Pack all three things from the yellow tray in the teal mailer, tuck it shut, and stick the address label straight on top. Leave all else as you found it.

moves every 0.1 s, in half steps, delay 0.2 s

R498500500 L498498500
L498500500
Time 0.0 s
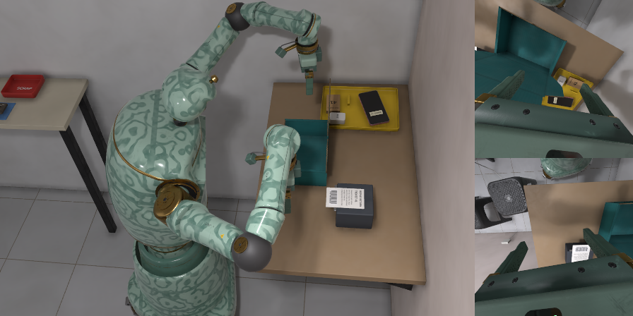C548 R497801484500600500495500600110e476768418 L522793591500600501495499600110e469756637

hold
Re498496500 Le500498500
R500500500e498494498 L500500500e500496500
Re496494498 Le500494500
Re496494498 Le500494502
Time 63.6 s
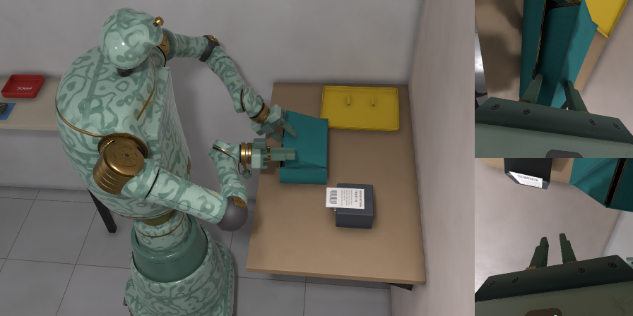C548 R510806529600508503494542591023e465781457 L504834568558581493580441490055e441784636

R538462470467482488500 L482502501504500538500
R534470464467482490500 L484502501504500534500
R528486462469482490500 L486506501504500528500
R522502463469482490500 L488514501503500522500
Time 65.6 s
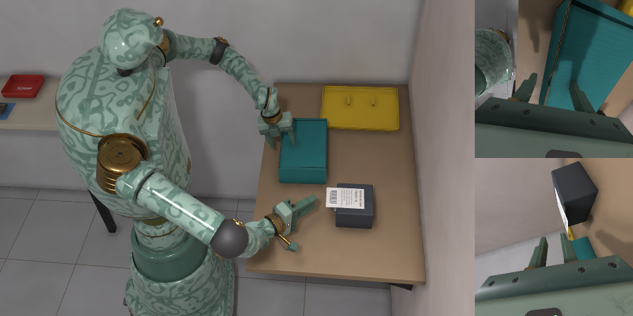C548 R520829498582507557491600501026e462767427 L499842568521598498597478488064e448783630

R504510504 L498492500
R510522505e497524510 L500474500500500502496
R521536511e491542517 L510446499
R531546518500500500497e485552527 L524428499500500500471
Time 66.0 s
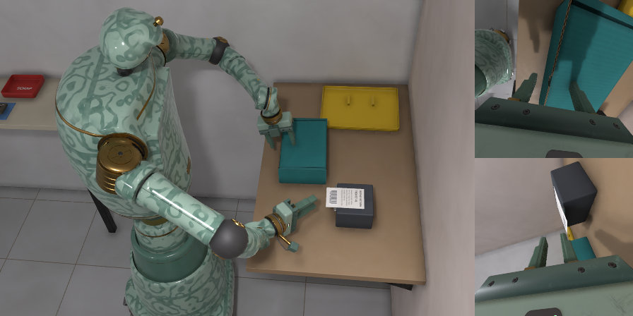C548 R521831499582507557491600501026e462769428 L499841568521598498597479488063e449783630

R540534526e488548533 L558432497500500498500
R544518528e498530534 L588446493500500496477
R539508524 L598458492
R527502519500500500477 L592464495500500496493
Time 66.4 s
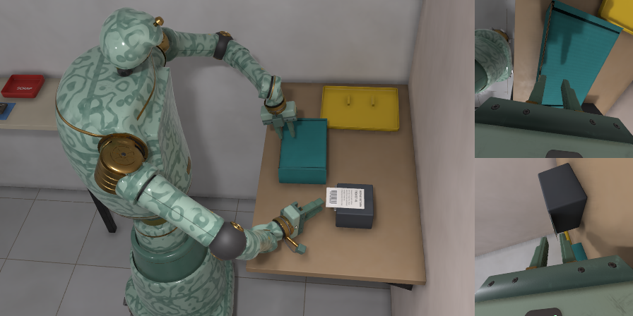C548 R528838503582506557492600501023e460778434 L507828568522598498597478488017e456777627

R513500511 L568474496
L542484498
L522494499
L510498501
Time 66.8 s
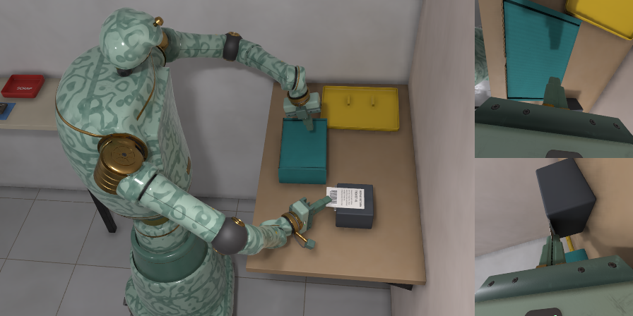C548 R533838505582505557493600502000e461779437 L524822566523597498596477488000e463774620

hold
hold
hold
hold
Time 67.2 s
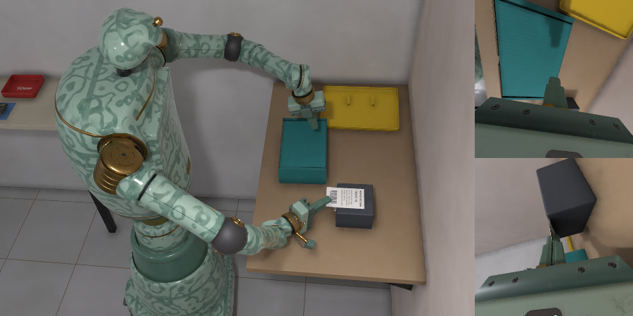C548 R533838505582504556494600502000e461779437 L526821566524597498596476488000e463774620

L502502500
hold
L504502502
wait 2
L500500500
R502500504
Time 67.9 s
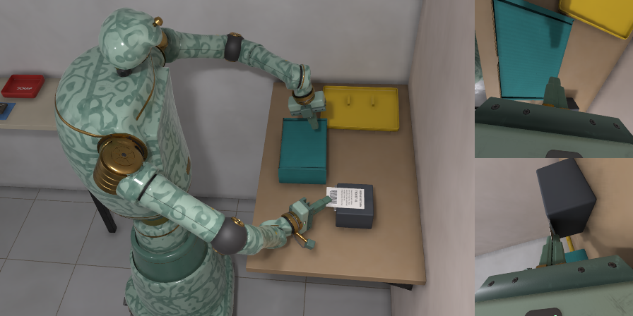C548 R533838505582504556494600502000e461779437 L526821566524597498596476488000e463774620

R500488504
R498466504
R496440506
R485434521
R476442541500500502500e514468491
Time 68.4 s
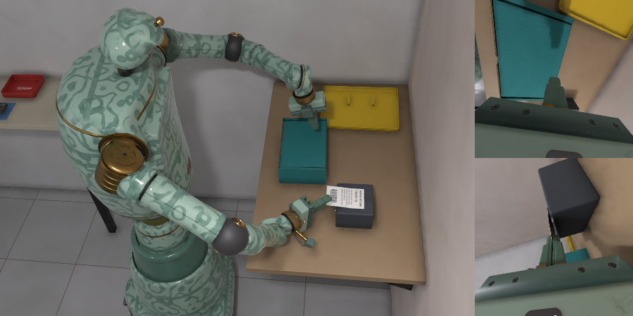C548 R533833506582506556492600501000e462775433 L526821567524597498596476488000e463774620

R468462566e515486517 L500500500
R461480588500498502500e514508539
R456492601500498504500e509522554
R454498603e507528562
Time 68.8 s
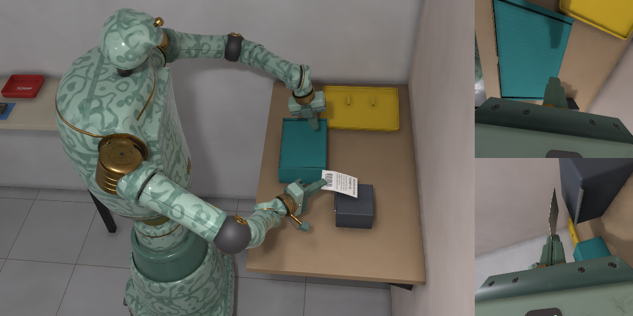C548 R527823516582507556490600501000e465771435 L526821567524597498596476488000e463774620

R454496605502500502500e506528570
R454498605500500504500e502530572
R456496603e498526574
R454498603500498504500e494526578
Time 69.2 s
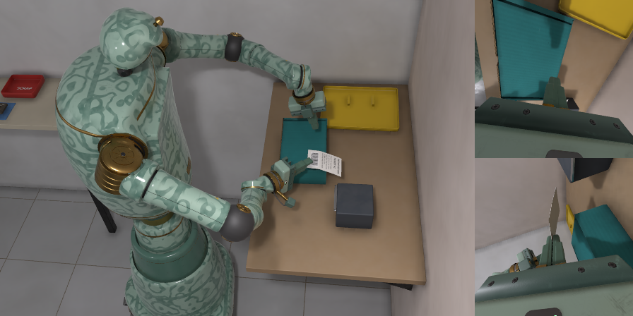C548 R518822538582509557488599502000e466777449 L526821566524597498596476488000e463774620

R455498599e490524579
R459498590e488520575
R468504570500500502500
R482514539
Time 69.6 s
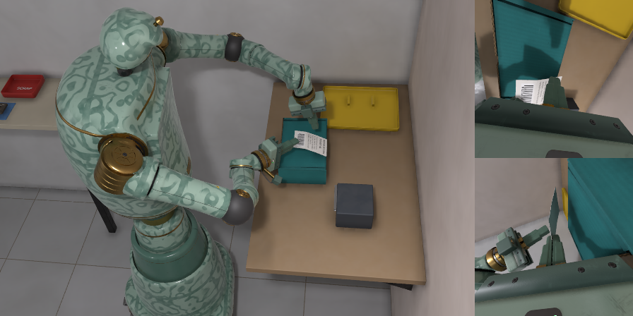C548 R509822559581511558486599502000e464782466 L526821567524597498596476488000e463774620

R493516514
R496510502
hold
hold
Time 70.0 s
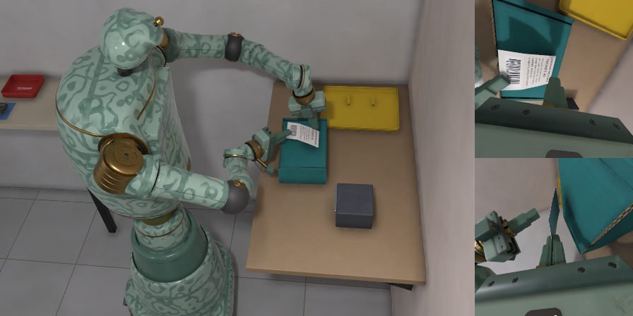C548 R506825567581512557485599502000e462785471 L526821566524597498596476488000e463774620

hold
hold
hold
L496498498
